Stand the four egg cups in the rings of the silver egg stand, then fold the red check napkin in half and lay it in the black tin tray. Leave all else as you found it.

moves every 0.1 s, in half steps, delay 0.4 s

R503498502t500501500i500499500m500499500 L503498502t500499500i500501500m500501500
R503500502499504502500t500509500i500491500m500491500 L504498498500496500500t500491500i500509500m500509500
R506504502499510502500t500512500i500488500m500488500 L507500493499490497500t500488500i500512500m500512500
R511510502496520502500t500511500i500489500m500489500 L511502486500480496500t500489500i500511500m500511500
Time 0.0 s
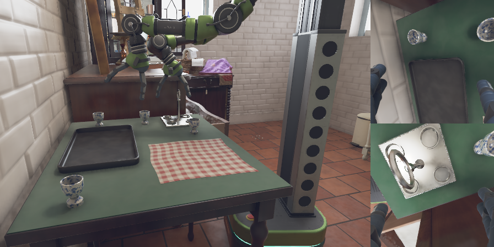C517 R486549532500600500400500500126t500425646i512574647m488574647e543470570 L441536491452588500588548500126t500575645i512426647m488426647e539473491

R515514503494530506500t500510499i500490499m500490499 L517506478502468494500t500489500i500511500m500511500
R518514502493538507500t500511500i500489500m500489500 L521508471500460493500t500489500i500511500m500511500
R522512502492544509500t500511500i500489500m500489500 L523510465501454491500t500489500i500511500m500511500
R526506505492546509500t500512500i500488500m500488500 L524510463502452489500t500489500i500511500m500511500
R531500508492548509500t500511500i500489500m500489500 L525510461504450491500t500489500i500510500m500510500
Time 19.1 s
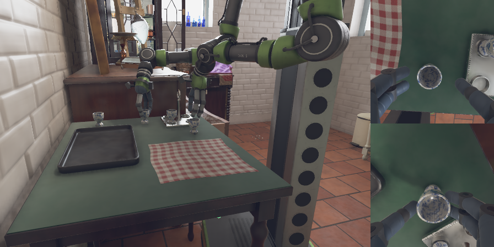C517 R455564511500600500525500597036t500473645i512526647m488526647e545497535 L508557481484599496474500597066t500542645i512460647m488459647e584494407

R604496557
R576520541
R546534525
R520530509
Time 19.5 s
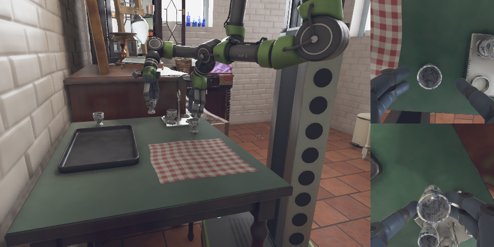C517 R466553518500600500525500597036t500473645i512526647m488526647e559498536 L508557481483599496474500597066t500542645i512460647m488459647e584494407

R508518503
hold
hold
hold
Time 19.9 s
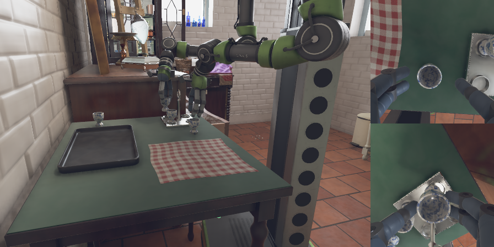C517 R478555524500600500525500597036t500473645i512526646m488526646e568498535 L508556481483599496474500597066t500542645i512460647m488459647e584494407

R507504505
R510510507
R510520507
R507526505
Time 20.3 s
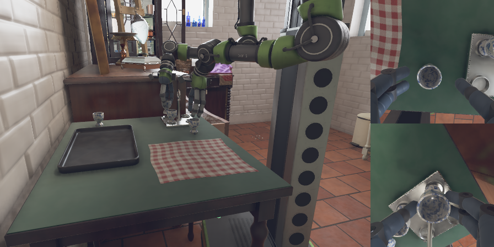C517 R479558525500600500525500597036t500473645i512526646m488526646e569497535 L508557481483599496474500597066t500542645i512460647m488459647e584494407

R503530502
R503528499
R501520498
hold
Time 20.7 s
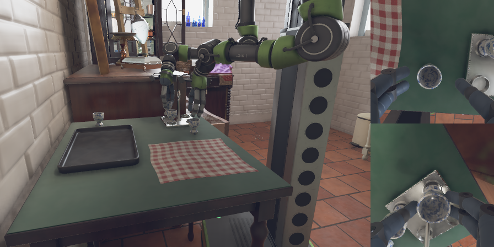C517 R480560525501600500525500597036t500473645i512526646m488526646e569497535 L508556481483599496474500597066t500542645i512460647m488459647e584494407

hold
hold
Rt500509498i500492498m500492498 L504512498t500495501i500504500m500504500
R500498500t500503499i500497499m500497499 L504524498499498502500i500505500m500505500
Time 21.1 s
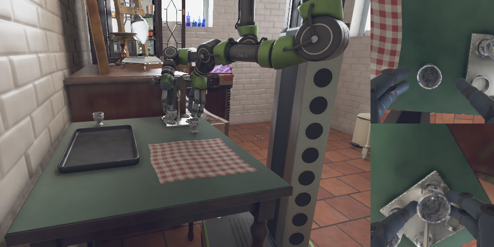C517 R480564525501600500525500597036t500473645i512526646m488526646e569497535 L508556481483599496474500597066t500542645i512460647m488459647e584494407

Rt500499500i500501500m500501500 L506538499t500495500
Rt500498500i500502500m500502500 L504542498t500495500i500505500m500505500
R502496501t500497500i500503500m500503500 L503544499t500495500i500505500m500505500
R502492501t500496500i500504500m500504500 L503540499t500495500i500505500m500505500
R503484499t500488500i500512500m500512500 L503528499t500495500i500505500m500505500
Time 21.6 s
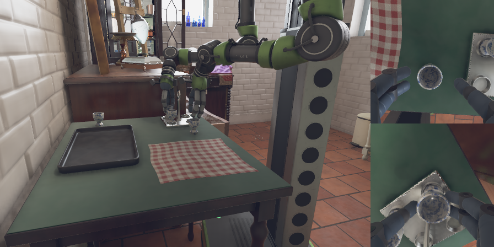C517 R480564525500600500525499597036t500473645i512526646m488526646e569497535 L508558481483599496474500597060t500539646i512462647m488461647e584494407

R503476499m500512500 L503514499500500500500t500495500i500505500m500506500
R503462499t500491500i500509500 Lt500495500i500505500m500506500
R498450499 Lt500495500i500505500m500506500
R475432495 Lt500495500i500505500m500506500
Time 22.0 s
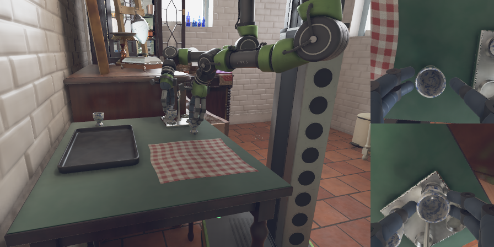C517 R480563525500600500525500597044t500469645i512530646m488530646e569497535 L508566481483598495473500596048t500533646i512468647m488467647e583494407

R446422490500498500500 Lt500499500i500505500m500501500
R411426485 Lt500496499i500502499m500503499
R384440481500496500500 L500496500t500491497i500505498m500507497
R368454477500496500500 L500482500t500487496i500508498m500510497
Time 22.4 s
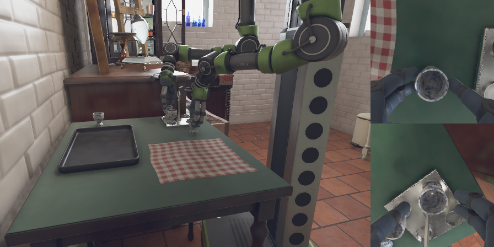C517 R480557525500600500525500597065t500459645i512540646m488540646e569497535 L509567481483598495473500596038t500528646i512473647m488472647e583494407

R362462475500496500500 L501462506t500490497i500507498m500508498
R360466474499496502500 L502438528
R360468474499496502500 L503424558m500509498
R359470475499496502500 L504428593500502500500t500490498i500508498
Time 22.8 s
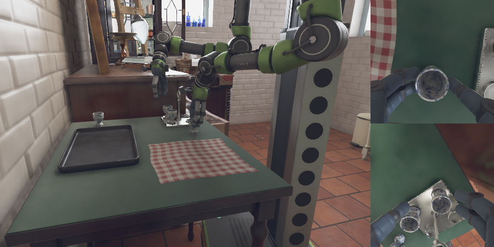C517 R468547523500600500524500597065t500458645i512540646m488541646e558498536 L509567481483598495473500596037t500527646i512474647m488473647e583494407

R357472474499496502500 L504442617
R357474474499496502500 L503460636501502498500t500490497
R359474475501496503500 L500474644501502498500
R363474476501496503500 L495484645
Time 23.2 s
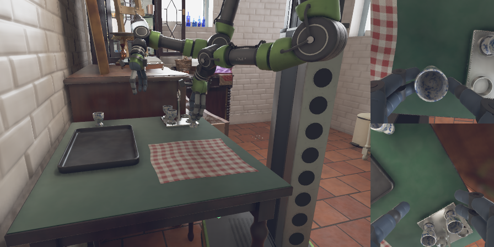C517 R442541519501600500522500598065t500458645i512540646m488541646e529492536 L509557486483598495474500596036t500526645i512474646m488473647e579495408

R371474476501496503500 L484492642t500489497i500509498m500511498
R396478479 L468506631t500488496i500510497m500512497
R421482484499498502500 L455520615500498500500
R455488491 L460536579
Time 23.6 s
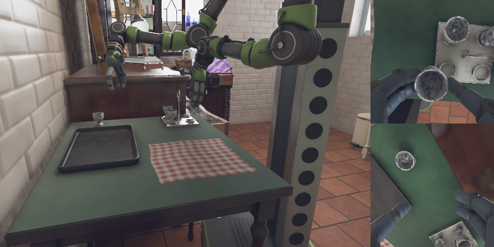C517 R419538515500600500519500598065t500458645i512540646m488541646e506480534 L508551507483598495475500597035t500526645i512474646m488473647e566498422

R479492495 L474542545502496501500t500488497
L490534518502498501500
hold
hold
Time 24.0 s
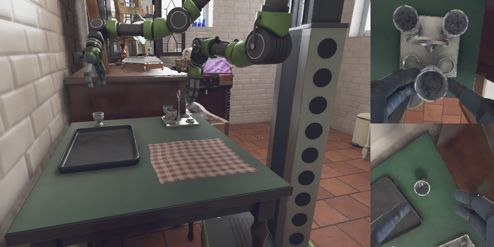C517 R403535512500600500518500598065t500458645i512540646m488541646e492468533 L504552526484599495475501597035t500526645i512474646m488473647e559497436

hold
hold
L501500498
L501502498
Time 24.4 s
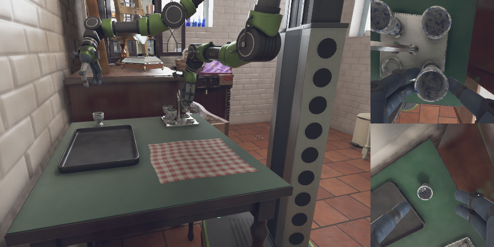C517 R400534511500600500518500598065t500458645i512540646m488541646e489465533 L500558532483598495473500596035t500526645i512474646m488474647e555496442

L502506497
L502514494
L501522496
L502526497
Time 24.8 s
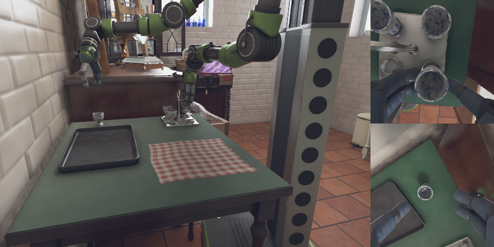C517 R400534511500600500518501598065t500458645i512540646m488541646e489465533 L500558532483599495473500596035t500526645i512475646m488474647e555496442

L501528498
L503522499
L503514499
hold
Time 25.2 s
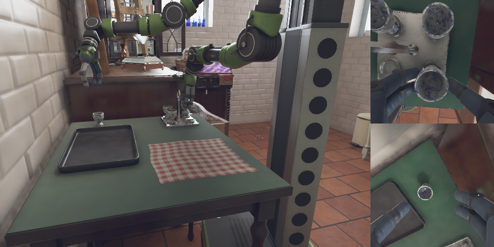C517 R400534511500600500518500598065t500458645i512540646m488541646e489465533 L500561532484599495473500596035t500526645i512475646m488474647e555496442

hold
hold
L501500498t500494499i500505499m500506499
L501498498t500499500i500500501m500500501
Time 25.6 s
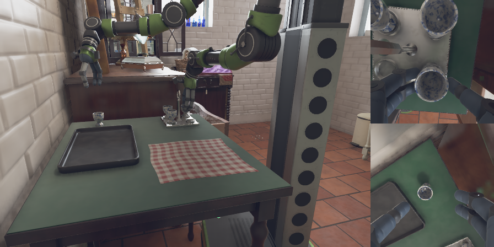C517 R400534511500600500518500598065t500458645i512540646m488541646e489465533 L500564532483598495473500596035t500526645i512475646m488474647e555496442

Lt500501500i500498500m500498500
Lt500503500i500497500m500497500
L503496499t500504499i500496499m500496499
L503492499t500508500i500492500m500492500
L501484498t500512500i500488500m500488500
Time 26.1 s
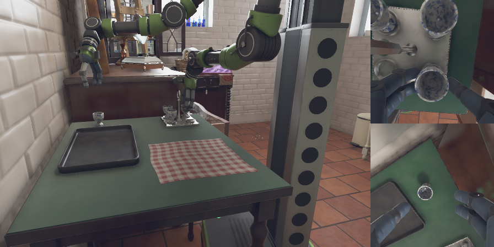C517 R400534511500600500518500598065t500458645i512540646m488541646e489465533 L500564532483599495473500596036t500527645i512474646m488473647e555496442

L501476498
L501462498i500493500
R504500498 L503452495
R505508496502502504500 L514444473501506503500
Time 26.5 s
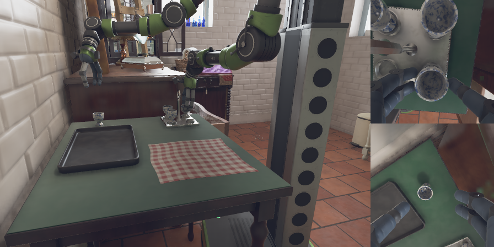C517 R400534511500600500518500598065t500458645i512540646m488541646e489465533 L500563532483599495473500596048t500533645i512468646m488467647e555496442

R508520491503506509500 L523444443499514504500
R513536485505512518500 L528458407500522507500
R519552479506518523500 L525476379499528509500
R523564474507522529500 L514494364498532510500
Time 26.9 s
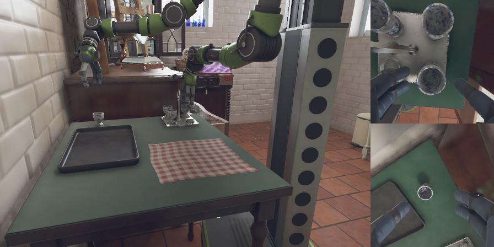C517 R400534511500600500518500598065t500458645i512540646m488541646e489465533 L500559532483599495473500596064t500541645i512460646m488459647e556496442

R525572471510524531500 L500502359499534512500
R524574473512524532500 L482506361499532512500
R523572474511522530500 L465508364499530512500
R518558481509518526500 L449510370499528512500
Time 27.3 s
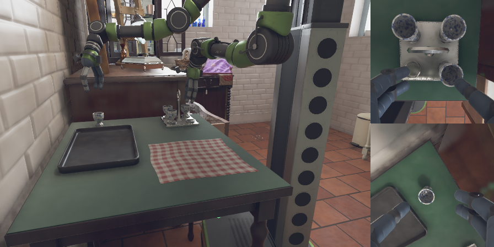C517 R401541509490600502524500597065t500458645i512540646m488541646e498474531 L504551517479598497485499599065t500541645i512460646m488459647e565498425

R515542486506514519500 L437510376499528512500
R508524491504508512500 L430508383499526512500
R505512496503504507500 L430506391500524510500
L441506410499520509500
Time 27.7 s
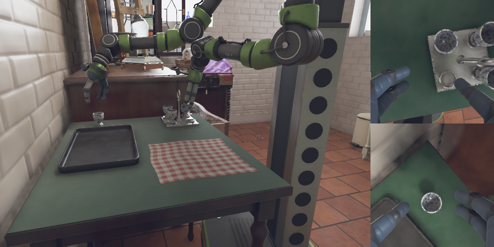C517 R404552505475596511537499593065t500458645i512540646m488541646e510483528 L501552494473596502503499600065t500541645i512459646m488459647e577496414

L456504433500514507500
L474502460
L488500479499504502500
L497498493499502502500
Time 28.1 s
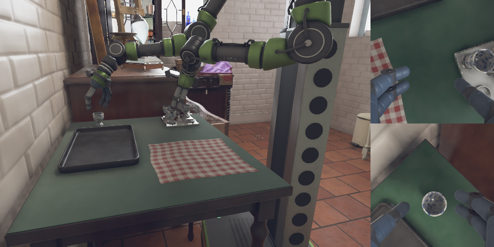C517 R405557504469594514541500591065t500458645i512540646m488541646e513484527 L491554478469595506516499599065t500541645i512459646m488459647e581496416

hold
hold
hold
R504510501t500505500i500495500m500495500
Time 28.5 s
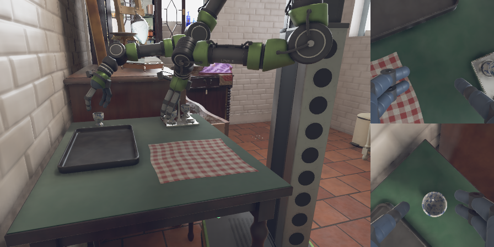C517 R405557504469594514541500591065t500458645i512540646m488541646e513485527 L485554469467594508522499597065t500541645i512459646m488459647e581496420

R506522499
R508534498i500495500m500495500
R506540499t500505500i500495500m500495500
R503542499t500505500i500495500m500495500
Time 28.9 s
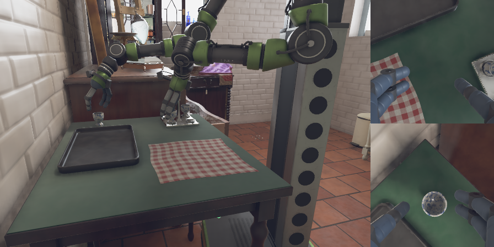C517 R405557504469594514541500591064t500459645i512540646m488540646e513484527 L485554469466594508523500597065t500541645i512459646m488459647e582496420

R503538499i500495500m500495500
R503526499t500505500i500495500m500495500
Rt500504500i500495500m500495500
Rt500504500i500495500m500495500
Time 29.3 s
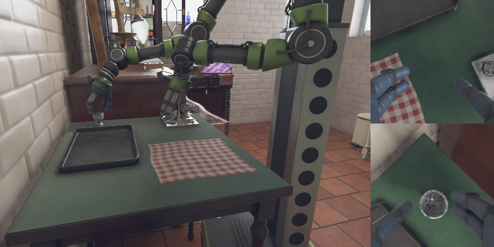C517 R406563504469594514541500591052t500465645i512534647m488534647e511484527 L485554469466594508523500597065t500541645i512459646m488459647e582496420

Rt500504500i500495500m500495500
Rt500504500i500495500m500495500
R502496501t500499500i500495500m500499500
R502480501t500503499i500498499m500498499
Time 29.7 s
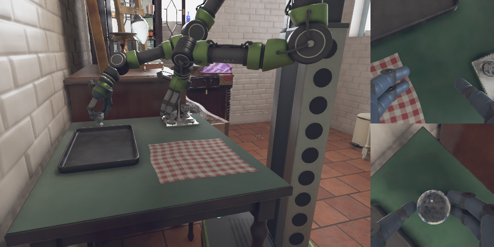C517 R406567503469594514541500591042t500470645i512528647m488529647e510483526 L485554469466594508523500597065t500541645i512459646m488459647e582496420

R504462501t500508498i500495498m500494498
R526440498t500513497i500493498m500492498
R553426498t500509498i500494499m500494499
R587426497498500499500t500509498m500493499
R612434497t500510497i500492498m500491498
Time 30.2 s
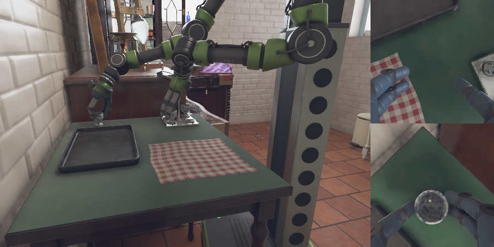C517 R406566504469594514541500591039t500470645i512525647m488527647e510483526 L485554469466594508523500597065t500541645i512459646m488459647e582496420

R626446497498502499500t500511497i500491497
R632452496t500512497i500490497m500490497
R634456496 L500500500
R635458494
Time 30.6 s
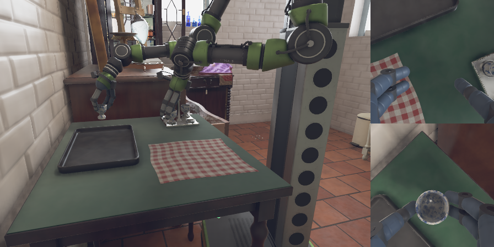C517 R412556503469594514541500591036t500473645i512526647m488526646e521489528 L485554469466594508523500597065t500541645i512459646m488459647e582496420

R636460497498502499500
R637462495
R636464497
R637464495
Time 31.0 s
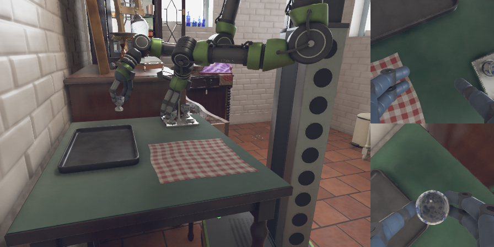C517 R435547502469594514542501591036t500473645i512525646m488526646e546497532 L485554469466594508523500597065t500541645i512459646m488459647e581496420

R636464497
R636464497
R636468500
R638474501500502500500
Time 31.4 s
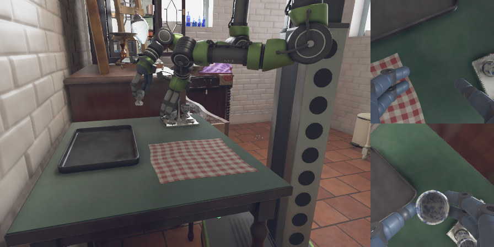C517 R457541502469594513543501590036t500473645i512525646m488526646e566498538 L485554469466594508523500597065t500541645i512459646m488459647e581496420

R637492505
R632512509
R619542522501498498500
R596570533
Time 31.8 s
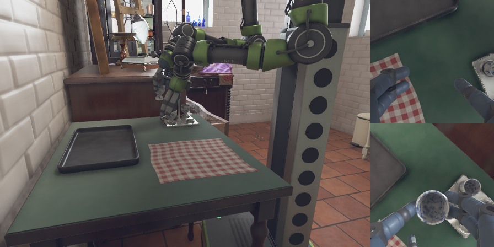C517 R479536501469594513543501590036t500473645i512525646m488526646e583494547 L485554469466594508523500597065t500541645i512459646m488459647e581496420

R562592543503496499500
R532602544
R512592535
R505572521
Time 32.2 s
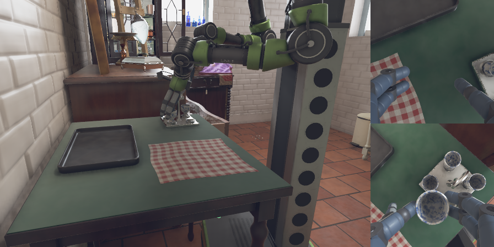C517 R500538503469594513543501590036t500473645i512525646m488526646e597487561 L485554469466594508523500597065t500541645i512459646m488459647e581496420

R502544508
hold
hold
hold
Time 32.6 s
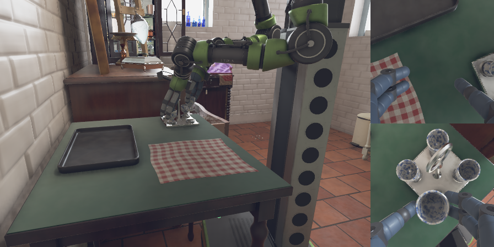C517 R506554509469594514542500591036t500473645i512525646m488526646e603484561 L485554469466594508523500597065t500541645i512459646m488459647e581496420

hold
R504504501
R508510503
R508520503
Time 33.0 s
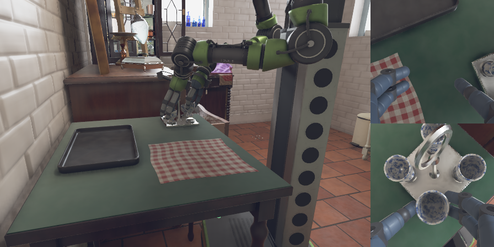C517 R506558510469594514542500591036t500473645i512525646m488526646e602484560 L485554469466594508523500597065t500541645i512459646m488459647e581496420

R506526502
R504528501
R502526501
R500518500
hold
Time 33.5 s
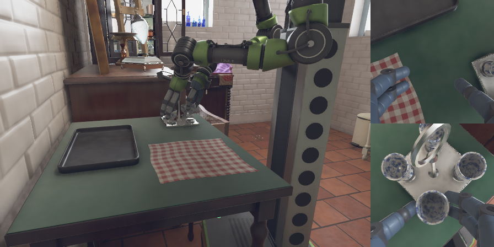C517 R507560511469594514542500591036t500473645i512525646m488526646e603484561 L485554469466594508523500597065t500541645i512459646m488459647e581496420

hold
hold
Rt500509498i500493498m500492498 L514498490498498496500t500496501i500504501m500504500
Rt500503500i500497500m500497500 L531498480498494492500t500493501i500506501m500507500
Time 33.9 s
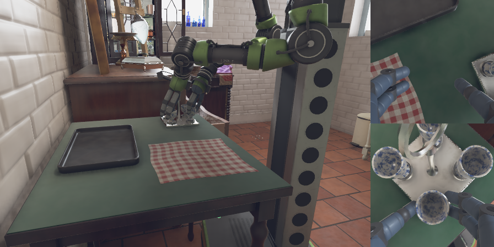C517 R507563511469594514542500591036t500473645i512525646m488526646e602485560 L485554469466594508523500597065t500541645i512459646m488459647e581496420

Rt500499500i500501500m500501500 L555498463496490485500t500496500i500503500m500503500
Rt500498500i500502500m500502500 L575498448495486479500t500497500i500503500m500503500
R503496499t500497500i500503500m500503500 L593498436495482475500t500495500i500506500m500505500
R501492498t500496500i500504500m500504500 L602498430495480472500i500505500
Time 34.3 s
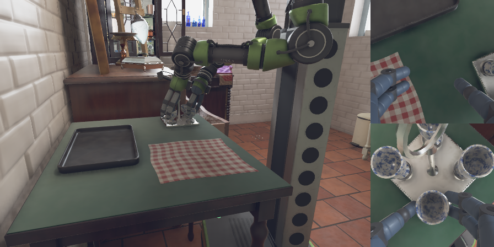C517 R507564511469594514542500591036t500472645i512525646m488526646e602485560 L487554468468594507522500598059t500538646i512462647m488462647e582496420

R501484498t500493500i500508500m500507500 L606500428494480469500i500505500m500505500
R500476500t500495500 L606506428494480469500t500496499i500504499m500504499
R500462500i500505500 L599518430496482471500t500491498i500508499m500507499
R498452496 L589532438497484473500t500499500i500501500m500501500
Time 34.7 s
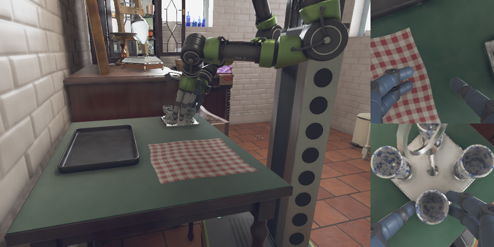C517 R507563511469594514542500591042t500469645i512528646m488529647e602485560 L500554458479598503513500599049t500533646i512467647m488467647e593493418

R491440472499496497500 L564542457498488482500t500502500
R481440440497490493500 L537546475t500505501
R463454409498486489500 L515534489
R448474386496482485500
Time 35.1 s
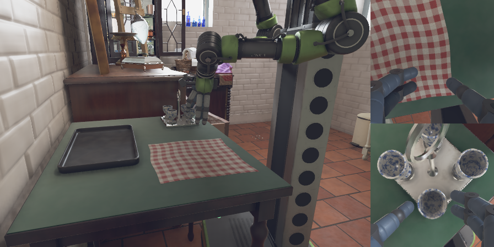C517 R507558510469594514542500591053t500465645i512535646m488534646e603484561 L517556447496600499503501600037t500526644i512473646m488472646e604489422

R433490376495478482500
R425500373495476482500
R421504375495476482500
R421506375496476481500
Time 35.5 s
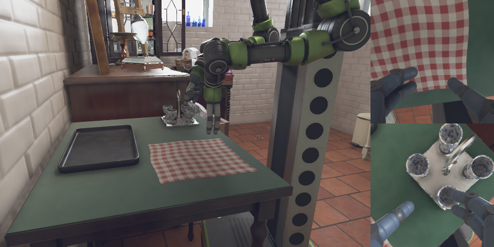C517 R502551499473596511536499593053t500465645i512535646m488535646e593489559 L522562444500600499500501600044t500531645i512471647m488470647e606488424

R418506375496476481500 L502500501
R417508377496476481500
R416512379496476481500
R418516380496476481500
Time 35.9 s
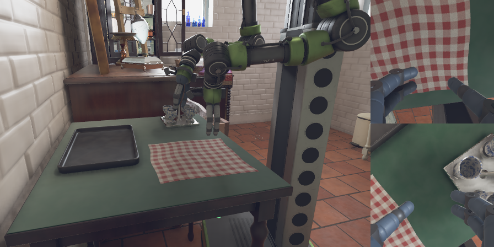C517 R490551478482598506523498597053t500465645i512535646m488535646e572497545 L522562444500600499500501600044t500531645i512471647m488470647e606488424

R422526385497478483500
R429534395499480484500
R449544426500486490500
R472546456499492494500
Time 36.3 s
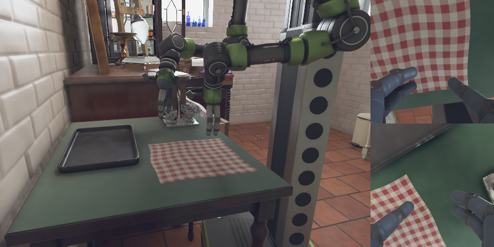C517 R478553460491600503511498599053t500465645i512535646m488535646e556498532 L522563444500600499500501600044t500531645i512471647m488470647e606488424

R491536484
hold
R502508501
R502502501
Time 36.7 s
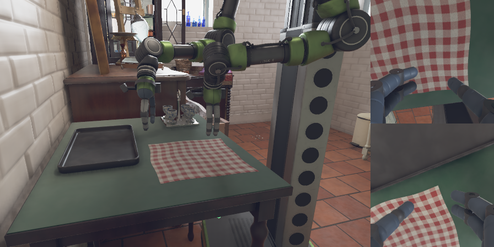C517 R467559444499600503501497600053t500465645i512535646m488535646e536492516 L521563443500600499500501600044t500531645i512471647m488470647e606488424

hold
hold
hold
hold
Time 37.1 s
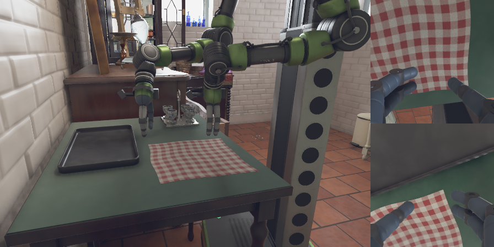C517 R467563443499600502500498600053t500465645i512535646m488535646e533491513 L522563444500600499500501600044t500531645i512471647m488470647e606488424

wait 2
B500500505
B499500519
B499500537
B498500552
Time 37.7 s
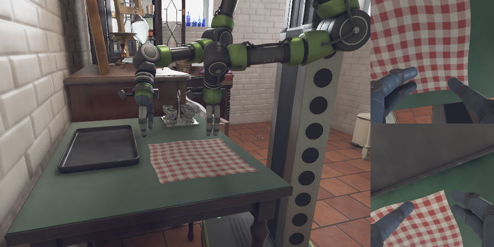C517 R467563443499600502500498600053t500465645i512535646m488535646e533491513 L521563443500600499500501600044t500531645i512471647m488470647e606488424

B498500559
B498500556
B499500545
B499500528
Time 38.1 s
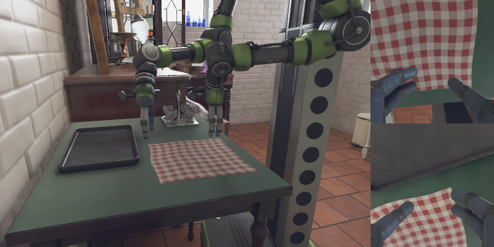C517 R470563435499600502493498600053t500465645i512535646m488535646e530491509 L525563439500600499492501600044t500531645i512471647m488470647e612488427

hold
hold
hold
hold
